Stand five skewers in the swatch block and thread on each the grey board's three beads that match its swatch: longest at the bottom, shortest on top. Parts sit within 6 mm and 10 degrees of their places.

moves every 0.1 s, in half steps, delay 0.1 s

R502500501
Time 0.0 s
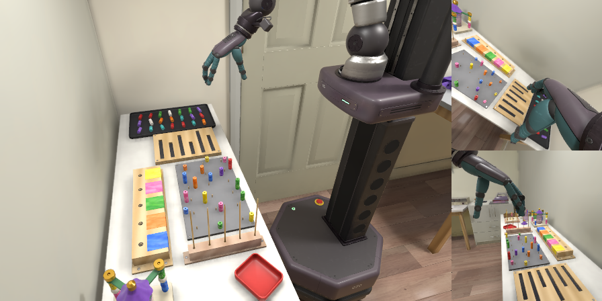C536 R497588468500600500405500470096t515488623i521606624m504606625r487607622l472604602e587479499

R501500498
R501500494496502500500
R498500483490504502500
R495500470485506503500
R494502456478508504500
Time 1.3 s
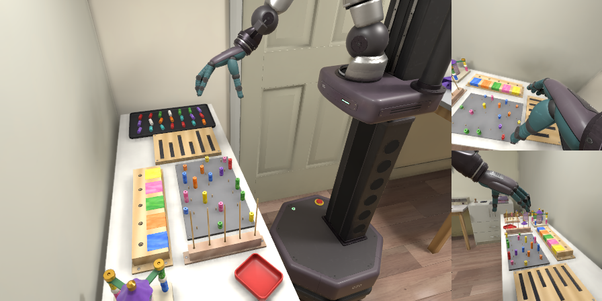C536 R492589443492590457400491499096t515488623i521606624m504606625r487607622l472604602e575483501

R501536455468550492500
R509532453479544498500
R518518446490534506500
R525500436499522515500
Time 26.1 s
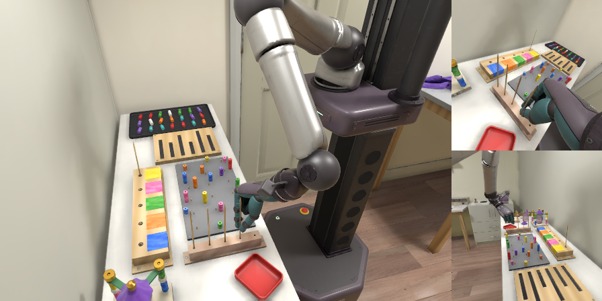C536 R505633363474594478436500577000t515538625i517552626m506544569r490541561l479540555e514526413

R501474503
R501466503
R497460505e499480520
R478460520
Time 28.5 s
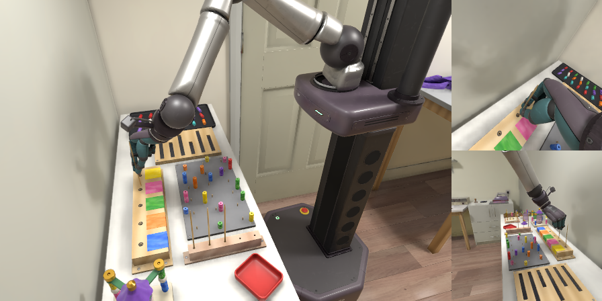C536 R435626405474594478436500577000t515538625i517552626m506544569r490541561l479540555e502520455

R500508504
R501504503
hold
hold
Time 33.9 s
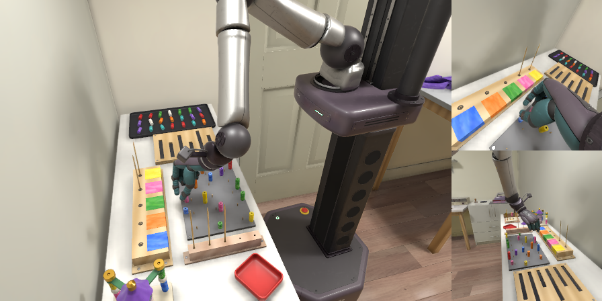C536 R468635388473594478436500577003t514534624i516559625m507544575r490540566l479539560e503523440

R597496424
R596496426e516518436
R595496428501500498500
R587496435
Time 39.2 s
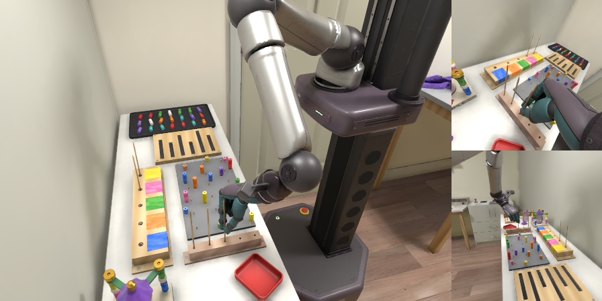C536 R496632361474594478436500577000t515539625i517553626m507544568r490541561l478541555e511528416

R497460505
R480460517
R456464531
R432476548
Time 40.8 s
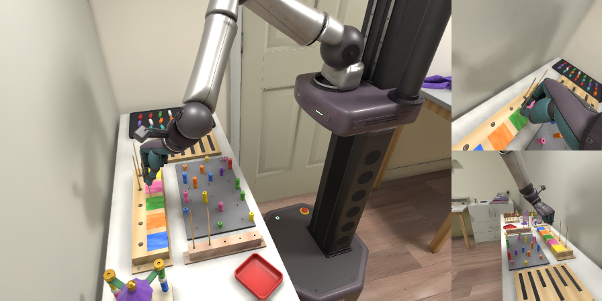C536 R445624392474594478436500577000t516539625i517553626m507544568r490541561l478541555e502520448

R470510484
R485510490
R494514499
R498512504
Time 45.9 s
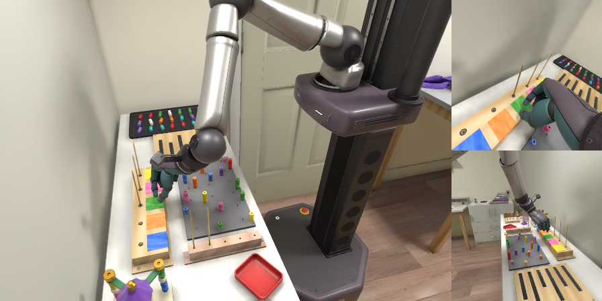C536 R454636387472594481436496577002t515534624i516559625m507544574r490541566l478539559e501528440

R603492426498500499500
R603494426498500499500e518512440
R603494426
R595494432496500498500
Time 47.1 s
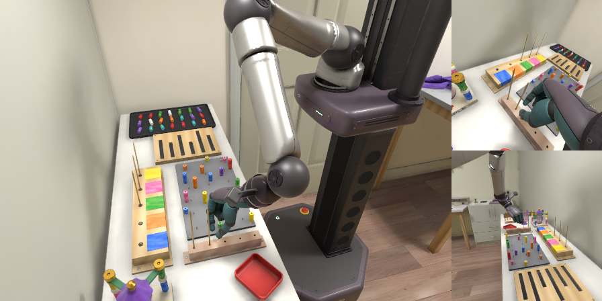C536 R491635360474594479436500577002t515534624i516559625m507544574r490541566l478539559e509531417

hold
hold
hold
R495500497
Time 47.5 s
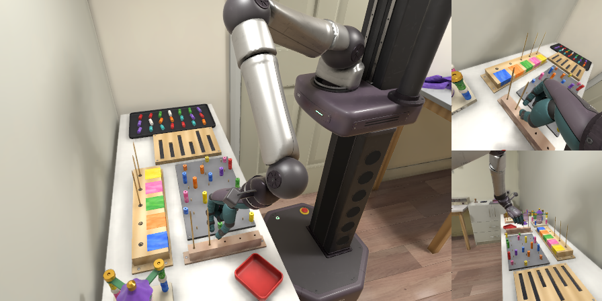C536 R491636360474594479436500577002t515534624i516559625m507544574r490541566l478539559e509532417

R487500491
R486502488
R489502492
R494502494
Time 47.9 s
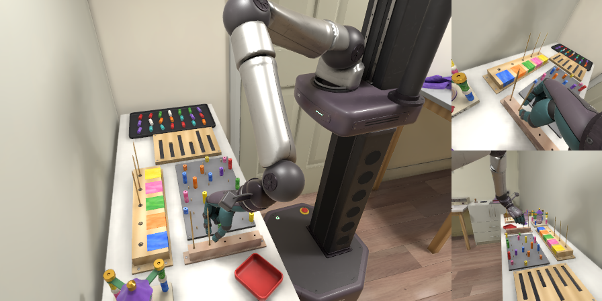C536 R488637359474594479436500577002t515534624i516559625m507544574r490541566l478539559e509533416

R496502498
hold
hold
hold
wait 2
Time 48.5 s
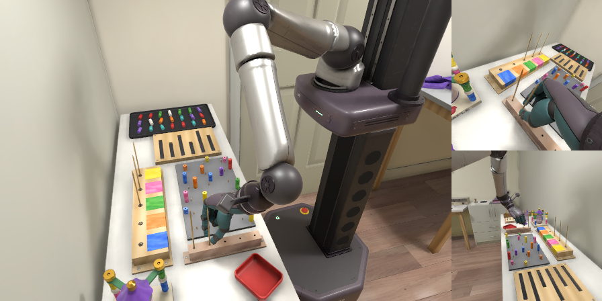C536 R488637358474594479436500577002t515534624i516559625m507544574r490541566l478539559e509533416

hold
R499500502
hold
R499500502
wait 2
Rt500504500i501495500
hold
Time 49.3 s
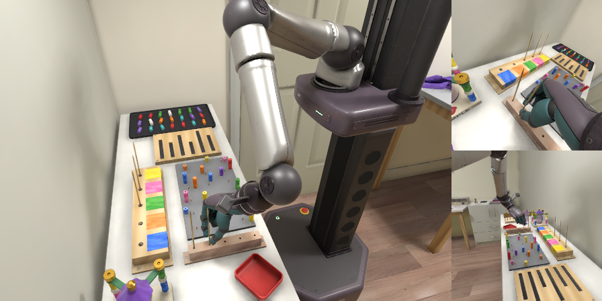C536 R487637358474594479436500577002t515534624i516559625m507544574r490541566l478539559e508534416

Ri501495500
Rt499503501i500495500
Rt499503501
Rt500503500i500500499
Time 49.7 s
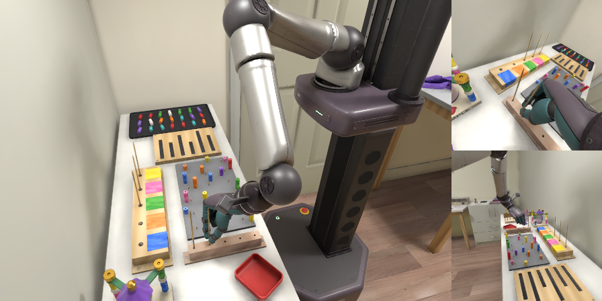C536 R487637358474594479436500577000t515538625i516554626m507544574r490541566l478539559e508534416

Rt501504498i501494498m500500499r500500499l501500499
Rt501504498m500500497r500500497l501501498
R501496503t500505498i501492498l501500497
R501492503i501493498m500500497r500500497l500500498
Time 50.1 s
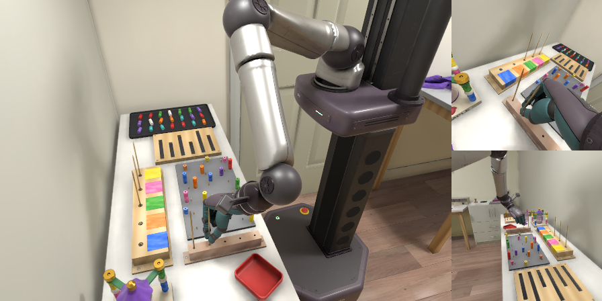C536 R487637358474594479436500577000t515539624i516553626m507544571r490541564l479539557e508534416

R501488503m500500497l500501498
R502482501
R502482501t501505498i501494498r500501498
R501486503
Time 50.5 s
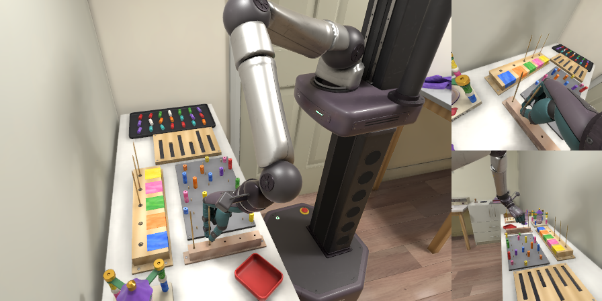C536 R487635358474594479436500577000t514539624i516553626m507544569r490541562l479540556e509533416

R501490503
hold
hold
hold
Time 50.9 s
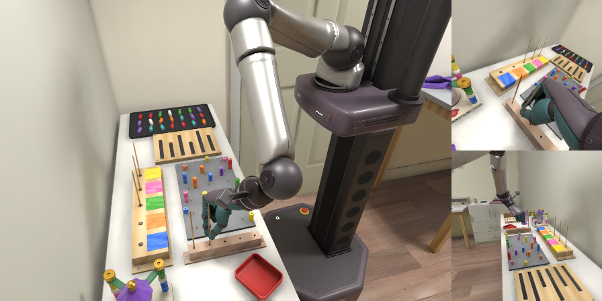C536 R487634358474594479436500577000t515538624i516552626m507544569r490541561l479540555e509531417

R501494503
R501488503
R503480504
R504474502
R502466501
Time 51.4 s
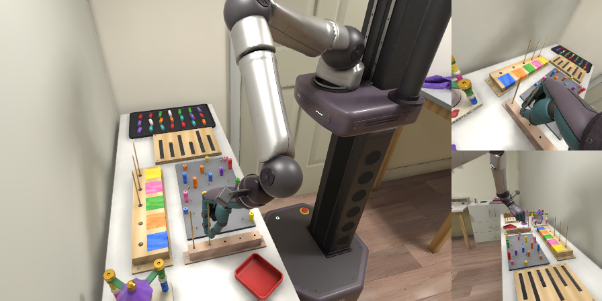C536 R487632358474594479436500577000t515538624i516552626m507544569r490541561l479540555e509530417

R495460504
R475460516
R449464532
R421478546
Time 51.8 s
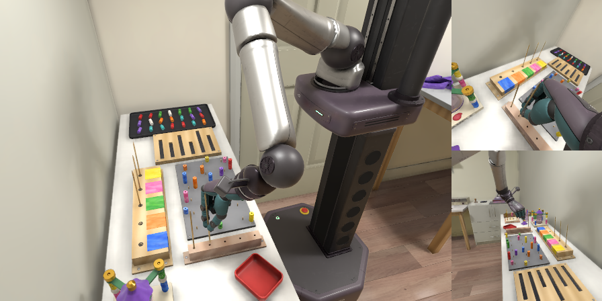C536 R486626358474594479436500577000t515538624i516552626m507544569r490541561l479540555e509526420

R402488557t502506499i501496499
R392496563e472500562
R389498564
R391500560
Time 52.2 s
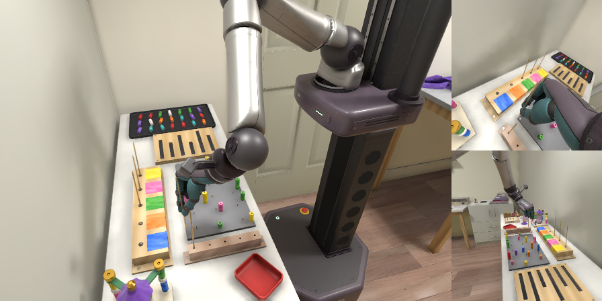C536 R470623367474594479436500577000t515539624i517553626m507544569r490541561l479540555e506524430

R395502553
R409504531499500502500
R426508508
R448510491
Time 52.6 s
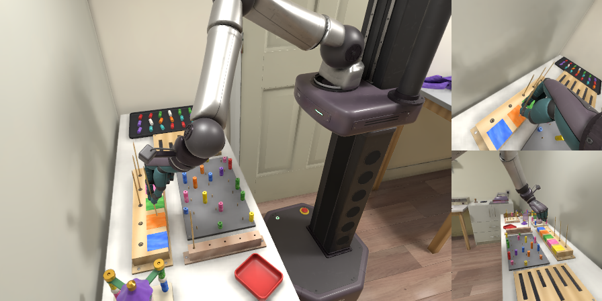C536 R451624376474594479436500577000t516539625i517553626m507544569r490541561l479540555e502526438

R467510485
R482512491
R494512499
R498512504
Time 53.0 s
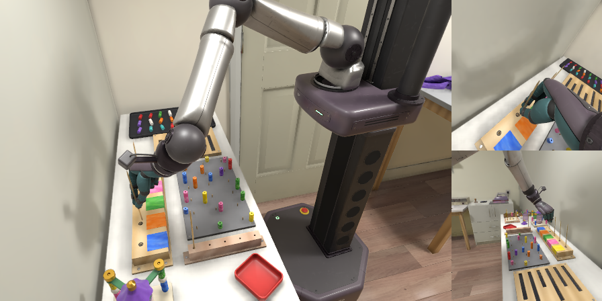C536 R443627374474594478436500577000t516539625i517553626m507544569r490541561l479540555e500531435

R500508504
hold
hold
hold
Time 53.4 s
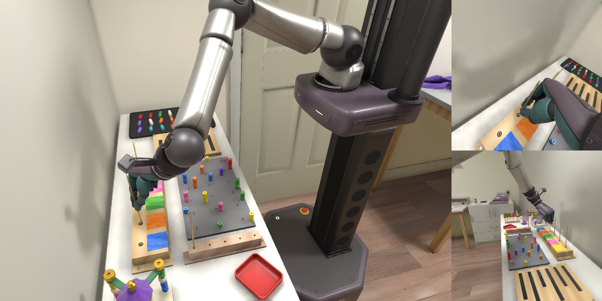C536 R443628374474594478436500577000t516539625i517553626m507544569r490541561l479540555e500532435

R502500501503500504500
R501502498507500508500
R501506498509500509500
R501506498
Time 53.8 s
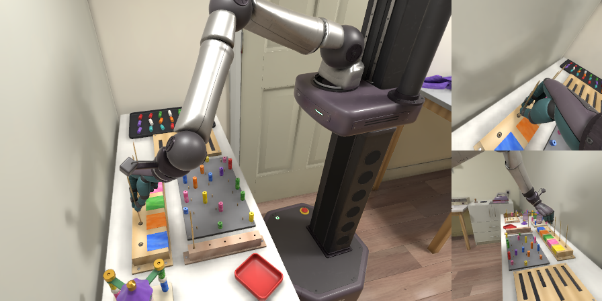C536 R443629374471594481436496577000t516539625i517553626m507544569r490541561l479540555e500532434

R502506501503500504500
R501506503
R503506504
R501506503
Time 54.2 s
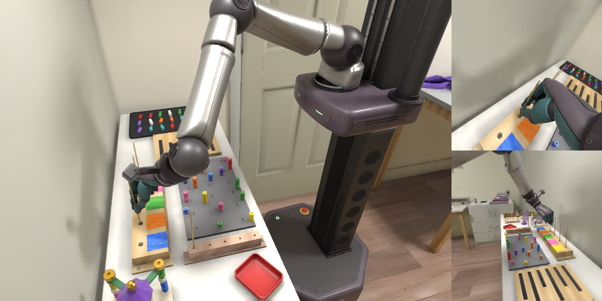C536 R442630374469593483436493577000t516539625i517553626m507544569r490541561l479540555e501533431

hold
R501500503
hold
hold
R501502503
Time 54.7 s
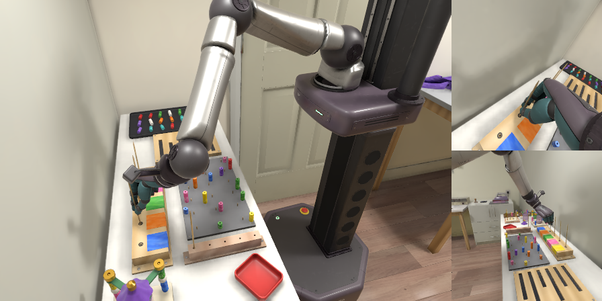C536 R442631374469593483436493577000t516539625i517553626m507544569r490541561l479540555e501534431

R501506503
R501512503
R502516501
R502520501
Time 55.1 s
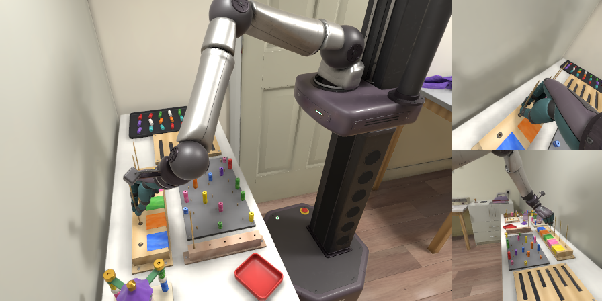C536 R442633374469593483436493577000t516539625i517553626m507544569r490541561l479540555e500535431

R501522503
R501520503
R501516503
hold
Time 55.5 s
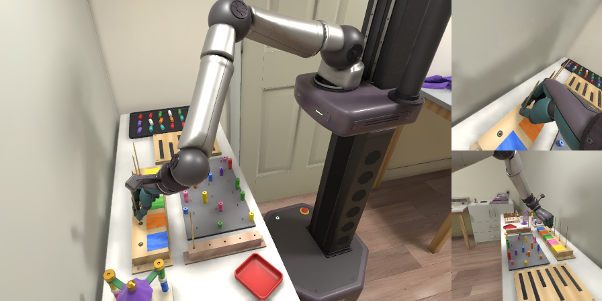C536 R442637374469593483436493577000t516539625i517553626m507544569r490541561l479540555e500537430

hold
R504500502498500499500
hold
R501498503
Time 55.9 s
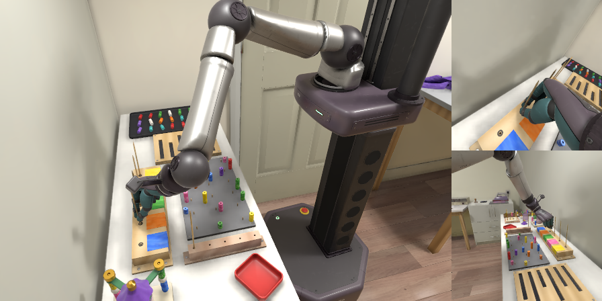C536 R442638374469593482436494577000t516539625i517553626m507544569r490541561l479540555e500538430

R501498503t501504499
Rt500501500i500498500
Rt500499500i500501500
Rt500497500i500503500
Rt500495499i499506500
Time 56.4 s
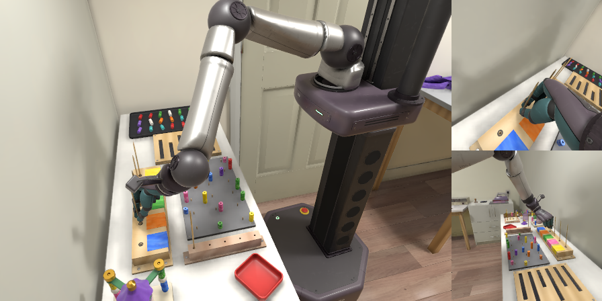C536 R442637374469593482436494577000t515538625i517553626m507544569r490541561l479540555e500538430

Rt500494499i499510499m500500503r500500502l500500502
Rt500498500i499511498m500500504
Ri499505498m500500504
R503498504t500502500i499500500r500500502l500500502
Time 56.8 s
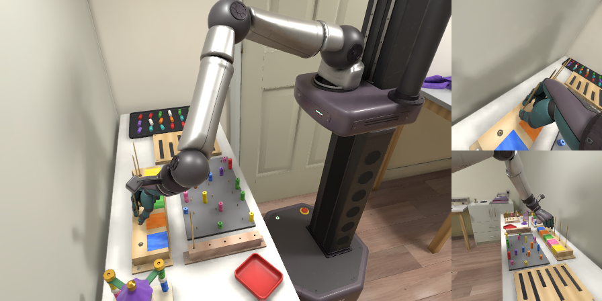C536 R442638374469594482436494577004t515533624i516560625m507544571r490541562l479540557e500538430

R507496508m500500502
R516496513r500500502
R530492516i500499500l500499501
R548492516r500499501
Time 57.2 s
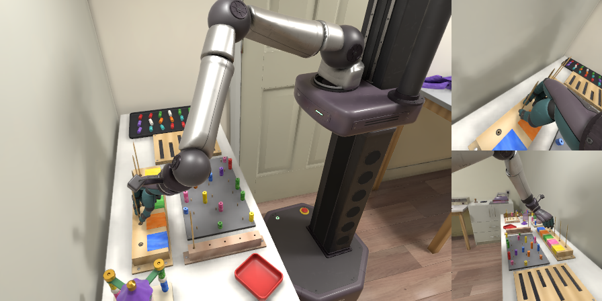C536 R443637375469593482436494577003t515534624i516560625m507543574r490541564l478540559e500537431

R566490499r500499501
R582492478498500499500
R593492457496500498500l501500500
R598492448497500496500e516498465
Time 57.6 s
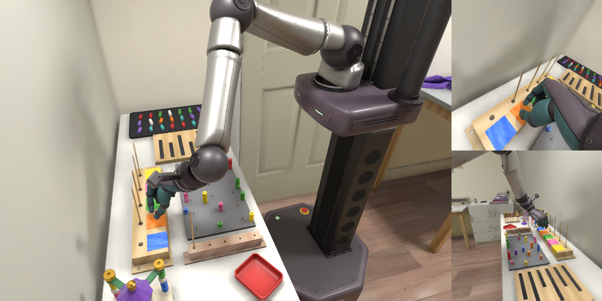C536 R454636375469593482436494577003t515534624i516560625m507544574r490540566l478539559e501533430

R597490445497500496500
R592490447497500496500
R582492453496498495500
R567494463
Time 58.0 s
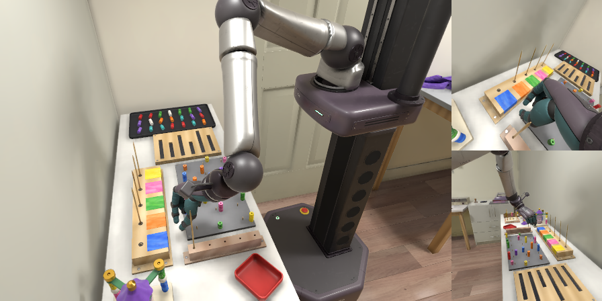C536 R471635365471594480436497577002t515534624i516560625m507544574r490540566l479539559e505533423

R548496473497500496500
R534498482497500496500
R517502493
R506508501
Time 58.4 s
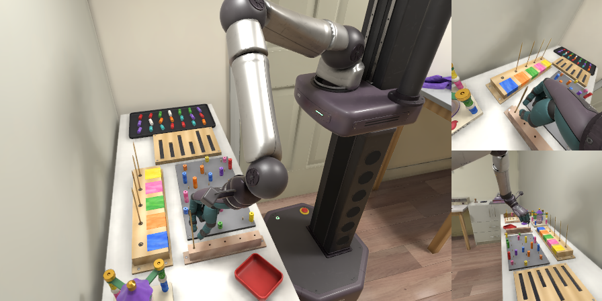C536 R481634359473594478436499577002t515534624i516560625m507544574r490540566l479539559e507533419

R500510504
R500508504
R500504504
hold
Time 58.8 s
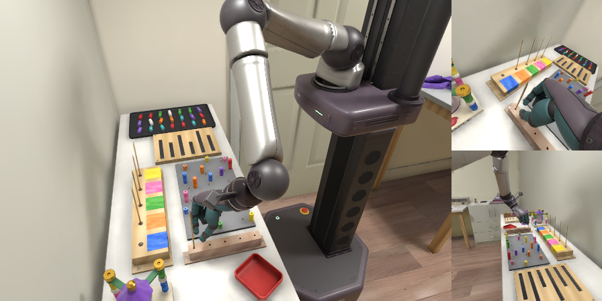C536 R482636358474594478435500576002t515534624i516560625m507544574r490540566l479539559e507533419

hold
hold
R493500496
R487500491
R484502487
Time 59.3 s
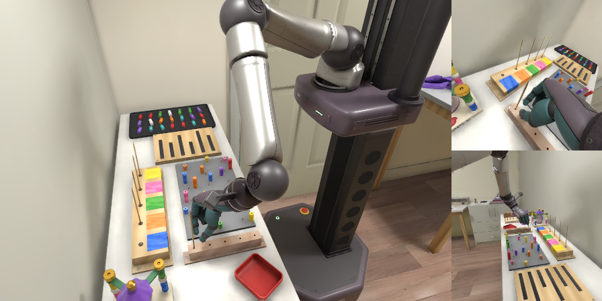C536 R481636358474594478435500576002t515534624i516560625m507544574r490540566l479539559e507534419

R487502491
R491502495
hold
hold
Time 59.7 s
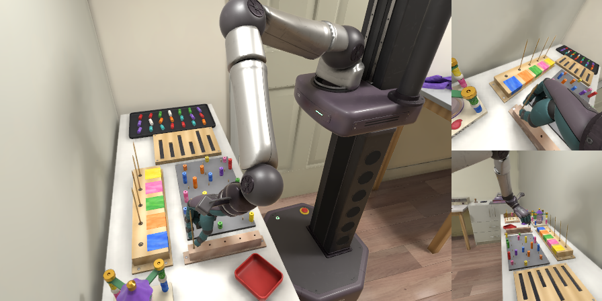C536 R478637356474594478435500576002t515534624i516560625m507544574r490540566l479539559e507536417

R500498500
hold
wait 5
R501500503
R502500505
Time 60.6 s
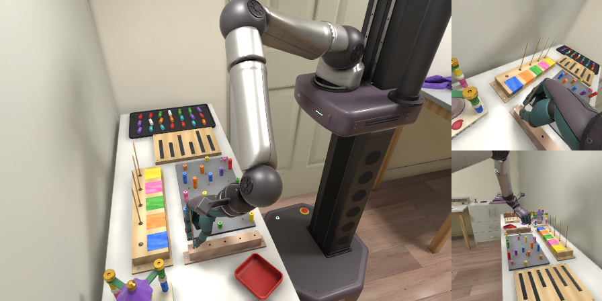C536 R478637356474594478435500576002t515534624i516560625m507544574r490540566l479539559e507536417

hold
hold
hold
R500500500
R500502500
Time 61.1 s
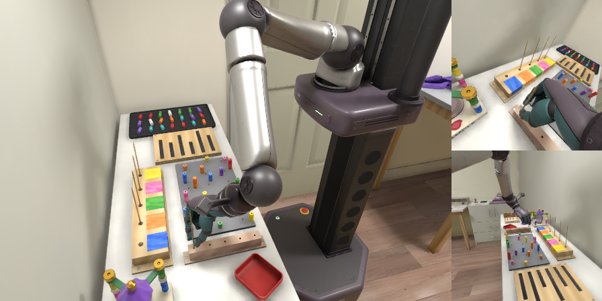C536 R478637356474594478435500576002t515534624i516560625m507544574r490540566l479539559e507536417

hold
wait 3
R503500504
hold
hold
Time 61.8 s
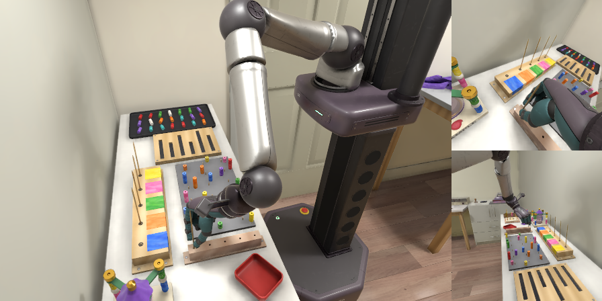C536 R478638356474594478435500576002t515534624i516560625m507544574r490540566l479539559e507536417

hold
Rt500504500i501495500
hold
Rt500504500i501495500
Rt499504500i500495500
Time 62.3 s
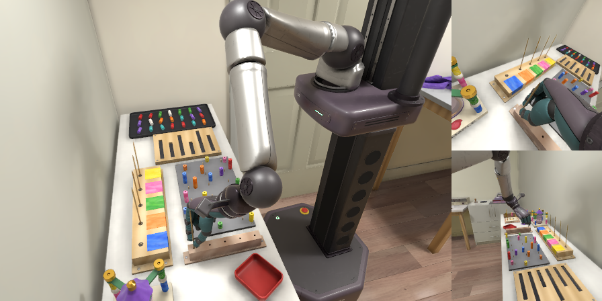C536 R478638356474594478435500576000t515537624i516556626m507544574r490540566l479539559e507536417

Rt499504500i500495500
Rt500501500i500497499
Rt501503499i501495498m500500498r500500498l500500498
R501496503t501505498i500497499m500500497r500500497
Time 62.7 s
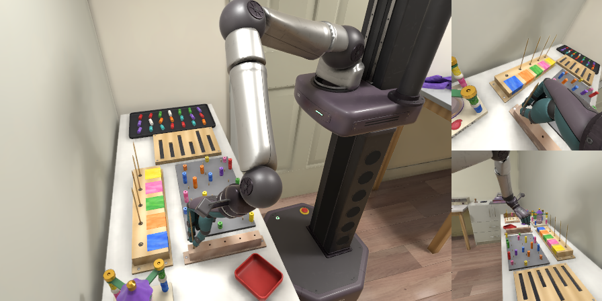C536 R478638356474594478435500576000t515538625i516553626m507544574r490540566l479539559e507536417

R502490501i500499499m500500497l500500497
R502484501t500505498i500499499m500500497r500501498
R502482501
R501484503
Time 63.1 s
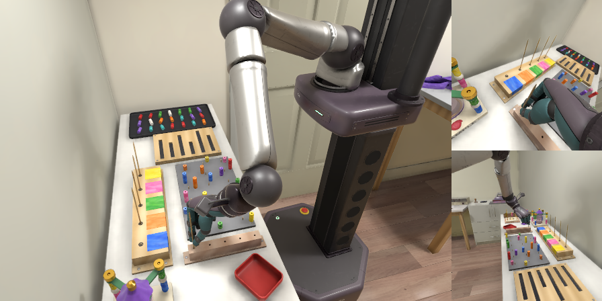C536 R478637356474594478435500576000t515538625i517552626m507544571r490540563l479539556e507535417

R501488503t501505499i500499499m500500498r499500499l500501499
hold
hold
hold
